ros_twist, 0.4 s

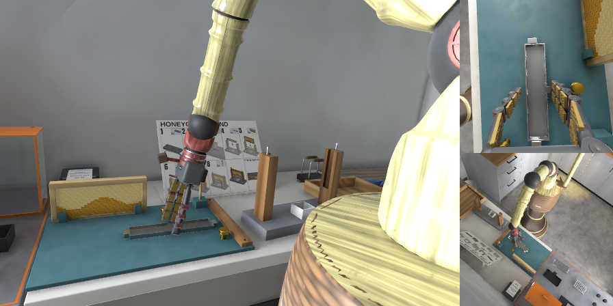R 643 -83 887, 10 24 -96, 92 -40 -1, 72. Base. Camera 23 361 1272, 67 -70 -24, -71 -70 7

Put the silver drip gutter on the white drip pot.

twist: {linear: {x: -0.002, y: 0.000, z: 0.002}, angular: {x: 0.00, y: 0.00, z: 0.00}}
gripper: {position: 0.032}
cmd_vel: {linear: {x: 0.000, y: 0.000}, angular: {z: 0.000}}
